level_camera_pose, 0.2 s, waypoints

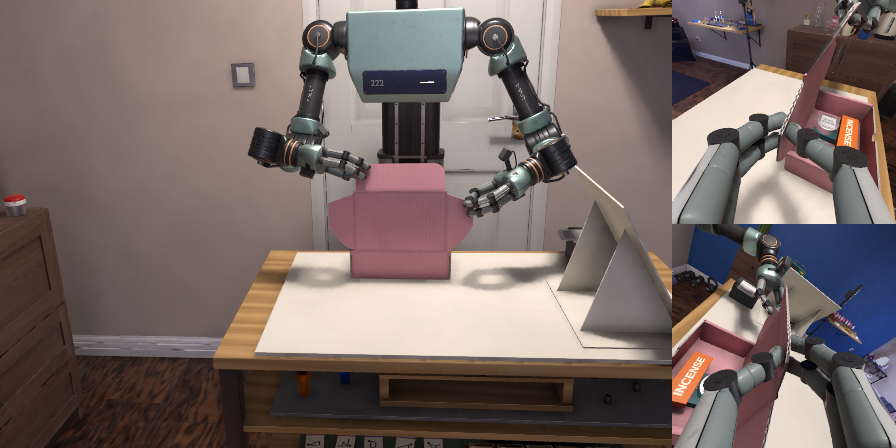R 46 335 1362, 93 24 -28, -8 -62 -78, 0, tips 0 -7 145, 12 10 148, -12 5 146. L 281 409 1320, -88 38 -29, -31 0 95, 0, tips 0 9 145, 12 -4 145, -12 -8 146. Base. Camera 592, -1 32 95, 100 3 0
R511584591593524472492438422000t500500500i500500500m500500500 L570602580412538471469500595000t500500500i500500500m500500500 B500500500

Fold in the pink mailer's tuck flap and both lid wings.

R511588593592514464496412453000t500522486i500475487m500485492 L570602579412538471468500595000t500477487i500515492m500518491
